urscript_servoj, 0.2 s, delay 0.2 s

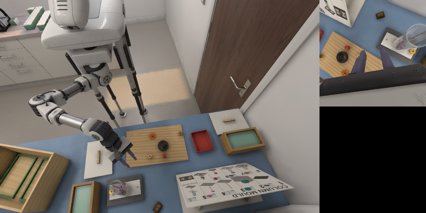R joints 45 107 -83 106 -85 62 25, 794 160 205, 41 34 -85, 64 -77 0, 35. Torso joints 661. Base. Camera 984 314 932, -55 3 -83, 15 99 -5
servoj([0.7904, 1.8711, -1.4491, 1.8541, -1.4812, 1.0837, 0.4426])
rq_move(174)
set_torso([0.661])
set_base([0.000, 0.000, 0.0000])

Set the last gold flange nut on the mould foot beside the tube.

servoj([0.6754, 1.8496, -1.5204, 2.0197, -1.6999, 0.9893, 0.7228])
rq_move(163)
set_torso([0.664])
